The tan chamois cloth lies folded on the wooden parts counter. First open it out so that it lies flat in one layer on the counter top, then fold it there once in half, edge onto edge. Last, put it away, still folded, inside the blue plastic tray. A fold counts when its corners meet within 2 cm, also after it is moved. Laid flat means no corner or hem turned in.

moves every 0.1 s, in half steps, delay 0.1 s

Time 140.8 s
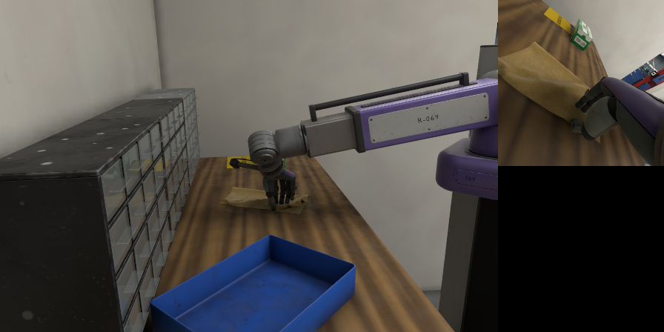C516 R517602506503600508538492592022t515529622i521566623m504566623r487567620l472569607e533549474

hold
R502498502
hold
hold
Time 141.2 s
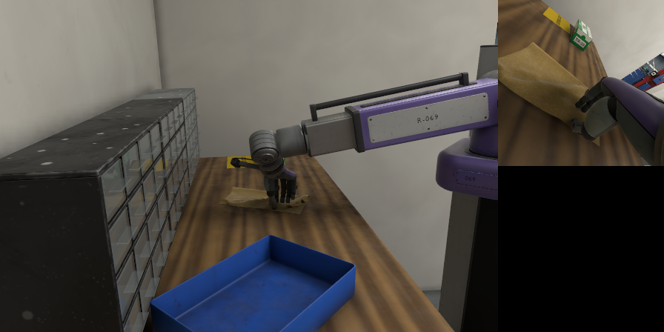C516 R517601507503600508538492592022t515529622i521566623m504566623r487567620l472569607e533549475

hold
R502502500493500503500t500502500i500497500m500497500r500496500l500495500
R502504502489500504500t500504500i500495499m500495500r500494500l500494500
R502502502491500504500r500494500
Rt500504500i500496499m500495500r500494500l500497500
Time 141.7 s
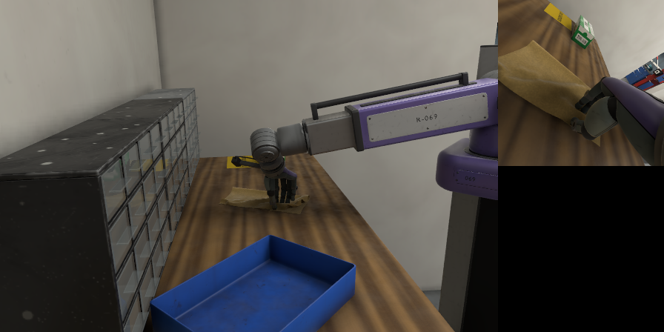C516 R517602507502600504538495592018t515530622i521564623m504563623r487564620l472565607e534549477

Rt500503500i500499500m500495500r500494500l500497500
Rt500503500m500495500r500494500
Rt500504500m500495500r500494500
Ri500499500m500495500r500494500l500498500
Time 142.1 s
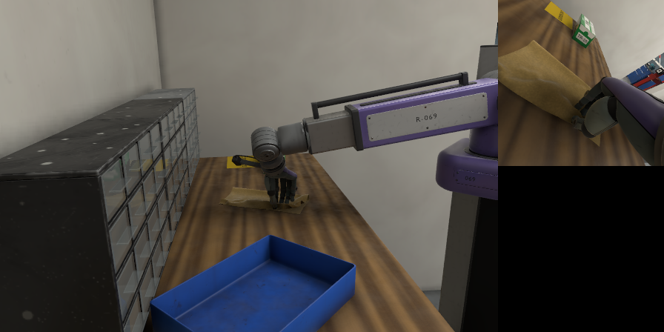C516 R517602507501600503538497592010t515534622i521561622m504557623r487556620l472561607e534548477

R502500500502500498500t500504500m500495500r500494500
Rt500504500m500495500r500495500l500498500
Rt500504500i500497499m500495500l500498500
Rt500504500i500496499m500495500l500498500
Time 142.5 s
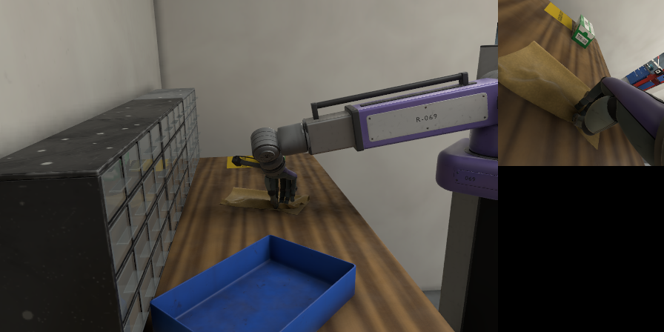C516 R517602507502600504538496592002t515538622i521560622m504551623r487549620l472559607e534549477

Rt500505500l500498500
Rt500506499i500502500l500498500
Rl500497500
Rt500502499l500497499
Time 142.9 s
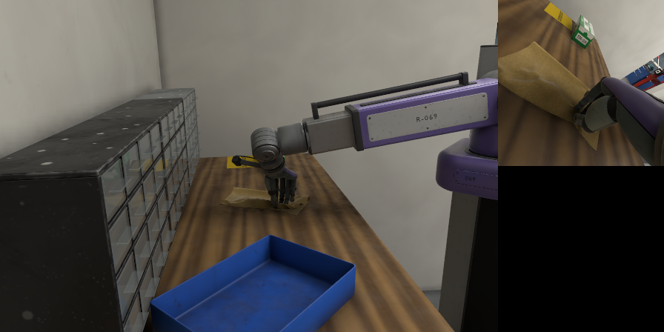C516 R517602507502600504538496592000t516540623i521558622m503550624r487548620l472556607e534548477

Ri500502501l500495499
Ri500502501l500495499
hold
Ri500498500
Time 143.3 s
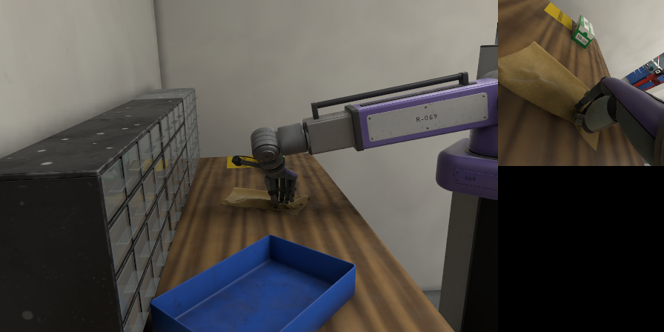C516 R517602507502600504538496592001t516539623i521560622m504550624r487548620l472551606e534548477

Ri500496499
Ri500495499
hold
hold
Ri500496499
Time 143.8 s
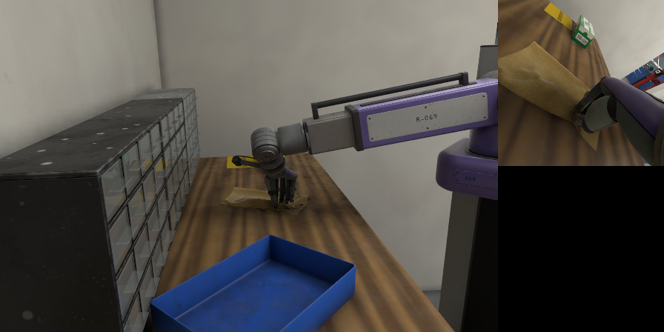C516 R517602507502600504538496592000t516539623i521557622m504550624r487548620l472550606e534548477

Ri500496499
R500496498i500496499
R500490500i500496499
R502484500i500496499
R501480504i500496499
R503478505i500499500
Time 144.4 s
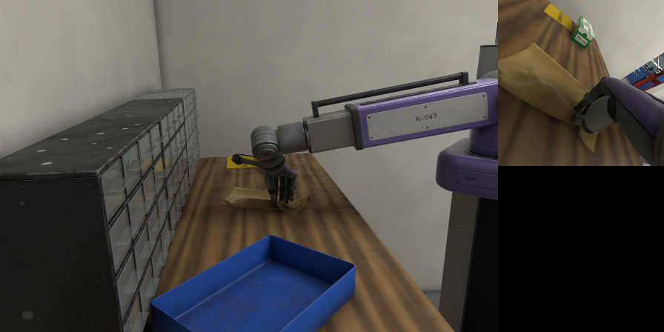C516 R517600507502600504538496592000t516539623i521553621m504549624r487548620l472549606e534547477

R503478505t500508497i500497499m501496498
R503486503t500511496i499496499
hold
R500498500
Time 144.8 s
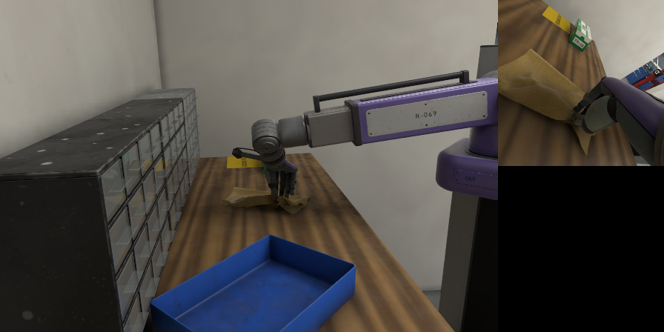C516 R518597508502600503538496592000t516539623i521553620m504549624r487548620l472549606e535544478

hold
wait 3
R499508496
R499518494498500502500
R499524494
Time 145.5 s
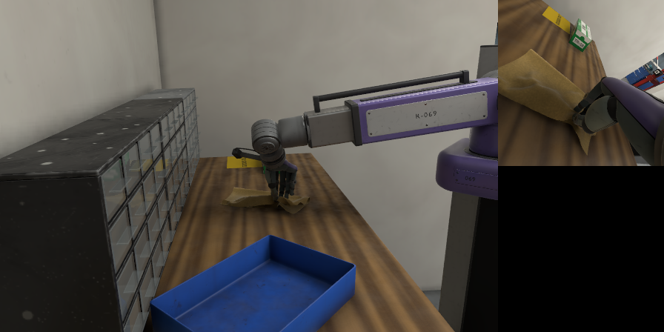C516 R518597508502600504538496592000t515539623i521553620m504549624r487548620l472549606e534544477

R501520496498500502500
R500512498
hold
hold
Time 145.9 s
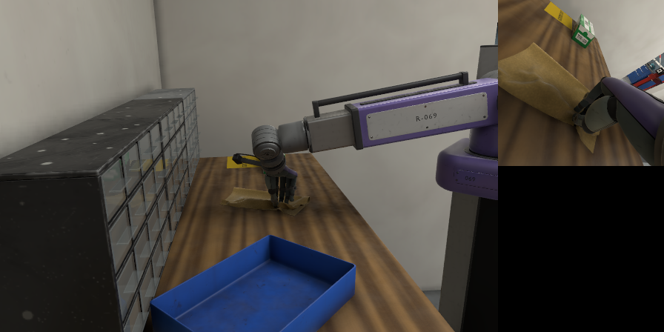C516 R517601507501600502538498592000t515539623i521553620m504549624r487548620l472549606e534547477

hold
R498498498505500497500t500509497i500497499m500498498r500501500l500502500
R498498498511500496500t500501498i500504501m500505499r500507501l499507501
R498498498511500496500t500493499i500511502m500513500r500513500l499513502
Rt500490499i500513502m500515499r500515500l500515502
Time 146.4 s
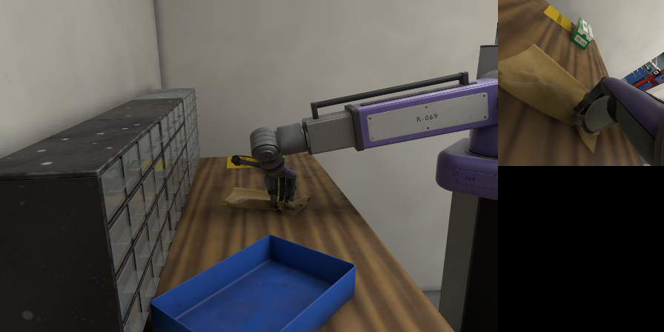C516 R517601507502600505538494592000t515539622i521553621m504550624r487550620l472551606e534548476

Rt500490501m500512500l501510501
R502496500r500507499l501506500
Rt500498500l501505500
R500496498l501503500
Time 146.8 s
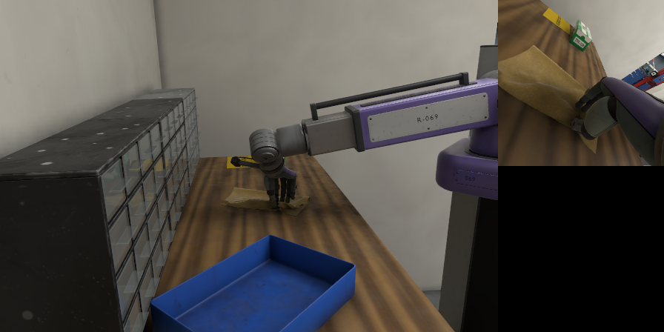C516 R517601507503600508538492592021t515529622i521566623m504566623r487565620l472566608e533549475

R500498498502500498500
hold
hold
hold
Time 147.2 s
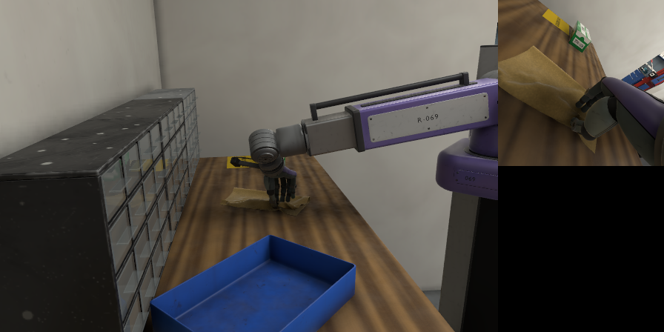C516 R517600507504600509538490592021t515530622i521566623m504566623r487566619l473569608e533549474

hold
R499500496498502502500
R498500491
R498502491
R497502493
R498504498
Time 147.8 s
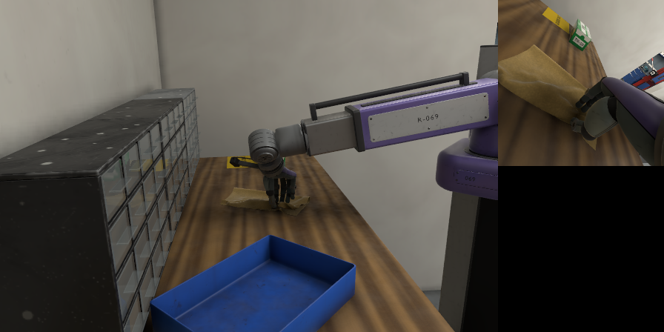C516 R517601506503600508539492592021t515530622i521566623m504566623r487566619l473569608e533549474

R500502500498500502500
R503500505
R505500507496500501500
R504500509496500501500
